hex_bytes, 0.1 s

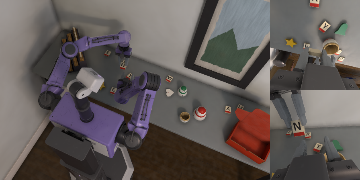R -18 1454 895, 17 33 93, 98 1 -19, 50. L -50 1413 968, -4 97 -23, 96 -3 -28, 35. Base. Camera 1595, 2 88 48, 100 -2 0

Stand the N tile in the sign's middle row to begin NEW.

83E7D97C47DE7188267867C86F281880683B8A9BB8800800800
